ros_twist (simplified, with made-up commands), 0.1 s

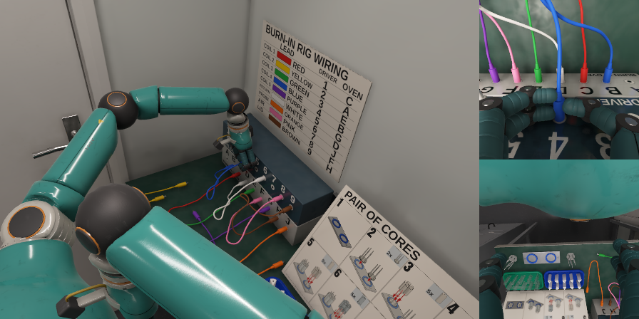R 197 -63 326, 1 0 -100, 0 100 0, 126, tips 0 -75 146, 12 74 147, -12 74 147. L 645 361 124, 15 -5 -99, 8 100 -3, 5, tips 0 12 128, 12 -10 129, -12 -11 130. Base. Camera 168 -316 840, 43 63 -64, 85 -52 6

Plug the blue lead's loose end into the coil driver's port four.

right_twist: {linear: {x: 0.000, y: 0.000, z: 0.000}, angular: {x: 0.00, y: 0.00, z: 0.00}}
right_gripper: {position: 0.126}
right_thumb: {thumb_x: 0.000, thumb_y: 0.000, thumb_z: 0.000}
right_index: {index_x: 0.000, index_y: 0.000, index_z: 0.000}
right_middle: {middle_x: 0.000, middle_y: 0.000, middle_z: 0.000}
left_twist: {linear: {x: 0.000, y: 0.000, z: 0.000}, angular: {x: 0.00, y: 0.00, z: 0.00}}
left_gripper: {position: 0.000}
left_thumb: {thumb_x: 0.000, thumb_y: 0.031, thumb_z: 0.017}
left_index: {index_x: 0.000, index_y: -0.016, index_z: 0.006}
left_middle: {middle_x: 0.000, middle_y: -0.024, middle_z: 0.012}
cmd_vel: {linear: {x: 0.000, y: 0.000}, angular: {z: 0.00}}
